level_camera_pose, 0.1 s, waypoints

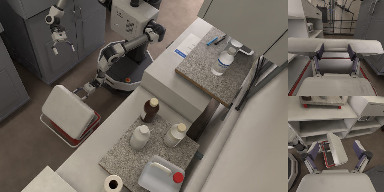R -280 1108 955, 44 44 -78, -78 -23 -58, 96. L -203 1434 848, -63 -13 -77, -77 -1 63, 70. Camera 1917, 17 83 53, 98 -20 0
R430777489544544422422477442096 L449859462437487423423499563070

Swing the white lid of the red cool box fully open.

L439846449436500424424500564060
